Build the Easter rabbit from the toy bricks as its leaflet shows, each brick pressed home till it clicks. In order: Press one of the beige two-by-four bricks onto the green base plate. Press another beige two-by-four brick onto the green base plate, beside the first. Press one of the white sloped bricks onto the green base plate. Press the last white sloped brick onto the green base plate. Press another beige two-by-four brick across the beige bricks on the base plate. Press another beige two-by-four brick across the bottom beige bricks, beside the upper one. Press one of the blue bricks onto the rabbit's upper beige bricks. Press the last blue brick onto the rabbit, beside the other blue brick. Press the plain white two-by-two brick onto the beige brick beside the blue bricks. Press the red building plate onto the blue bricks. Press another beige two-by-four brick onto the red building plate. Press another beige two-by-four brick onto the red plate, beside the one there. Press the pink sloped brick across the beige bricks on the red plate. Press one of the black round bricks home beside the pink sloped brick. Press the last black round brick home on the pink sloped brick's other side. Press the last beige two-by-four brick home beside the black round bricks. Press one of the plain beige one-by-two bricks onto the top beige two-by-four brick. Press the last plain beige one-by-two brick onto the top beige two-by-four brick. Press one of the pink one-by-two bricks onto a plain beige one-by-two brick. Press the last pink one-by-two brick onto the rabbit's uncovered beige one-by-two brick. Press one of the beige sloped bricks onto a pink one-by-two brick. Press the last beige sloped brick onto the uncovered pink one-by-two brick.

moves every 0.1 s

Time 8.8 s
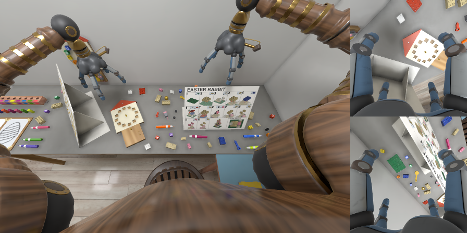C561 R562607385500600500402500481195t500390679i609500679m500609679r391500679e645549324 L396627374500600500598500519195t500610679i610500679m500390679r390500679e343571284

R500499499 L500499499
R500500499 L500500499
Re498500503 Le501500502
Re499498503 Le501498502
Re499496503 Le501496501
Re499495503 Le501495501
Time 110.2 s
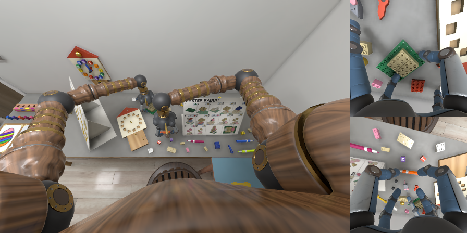C561 R486675324500600500416500554072t500454679i546500679m500546678r454500679e585602355 L446707387503600498447500415083t500551678i643500660m500448679r359500662e378600315

L500486500m500499500
L501485499t500498500i501500499m500505499r498500498
L501490499500500501500t500492500m500511499
L501496499501500502500t500489500m500513499
L502499499501500502500t500489500m500513499
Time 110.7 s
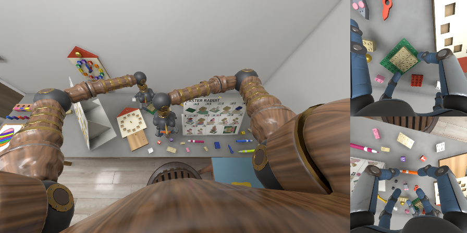C561 R486675324500600500416500554072t500454679i546500679m500546678r454500679e585602355 L446701388502600499448500415070t500544679i644500660m500454679r354500658e377597316

L502500500501500502500t500489500m500513500
Lt500489500m500512500
Lt500489500m500512500
Lt500488500m500513500
Lt500488500m500512500
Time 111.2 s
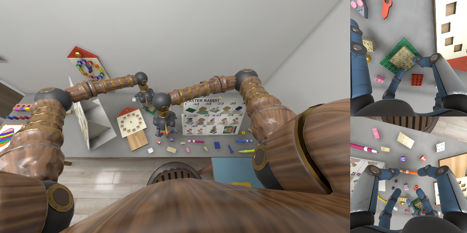C561 R486675324500600500416500554072t500454679i546500679m500546678r454500679e585602355 L446701388500600500448500415033t500526679i644500660m500473679r354500658e378597316

Lt500497500m500504499
Lt500496498i501500499m500508496r502500502
Lt500498500i502500498m500503500r499500500
Lt500496501m500503501
Lm500502502
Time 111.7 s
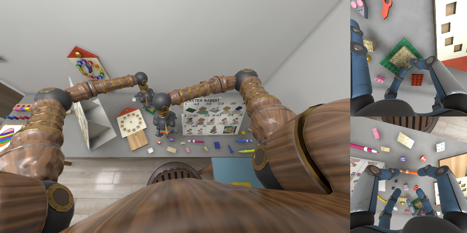C561 R486675324500600500416500554072t500454679i546500679m500546678r454500679e585602355 L446701388500600500448500415017t500518678i643500660m500481678r354500657e378597316

Lt500497499m500505498r501500501
L500499499t500492495i499500501m500512493r504500503
Lt500500499i504500496m500501500r499500499
Lt500502501i504500496m500497502r498500498
Lt500504503
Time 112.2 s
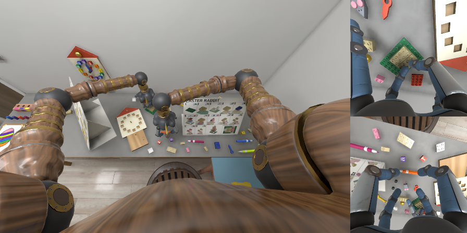C561 R486675324500600500416500554072t500454679i546500679m500546678r454500679e585602355 L446701388500600500448500415009t500515677i643500660m500486677r355500658e378597316

Li505500496
hold
L500501499i503500497
L500502499
L501503499
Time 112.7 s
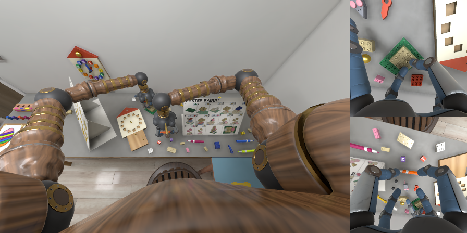C561 R486675324500600500416500554072t500454679i546500679m500546678r454500679e585602355 L446702388500600500448500415012t500516679i646500657m500484678r354500657e378597316

L501504499
L500507499
L500510499
L500513499t500502501m500499501e505506501
L500516499e505507501
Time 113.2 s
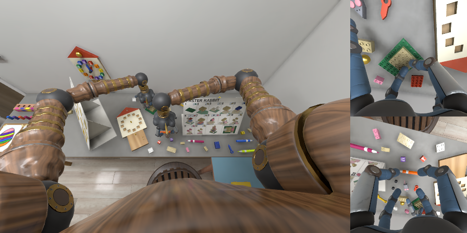C561 R486675325500600500416500554072t500454679i546500679m500546678r454500679e585603356 L446703388500600499448499415007t500513677i646500657m500486677r354500657e379598317

L501518500m500497503e506511500
L501518500t500508505m500496503e505511499
L501518500t500511507m501495503e504509499
Lt500513508m501494503
Lt500515509m501493503
